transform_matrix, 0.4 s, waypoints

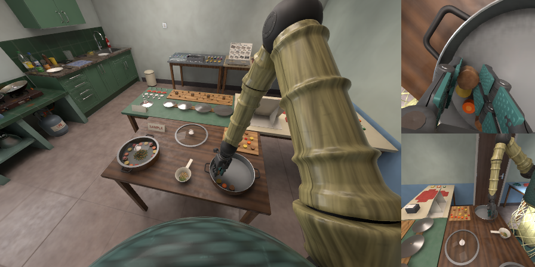R 562 -130 62, -3 16 -99, 21 -96 -17, 29. Camera 132 -4 803, 72 -3 -69, -4 -100 0
matrix: 0.977 0.213 -0.028 0.562 0.215 -0.963 0.164 -0.130 0.008 -0.166 -0.986 0.062; gripper: 0.029

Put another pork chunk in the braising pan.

matrix: 0.975 0.217 -0.033 0.560 0.220 -0.961 0.168 -0.123 0.005 -0.171 -0.985 0.032; gripper: 0.027
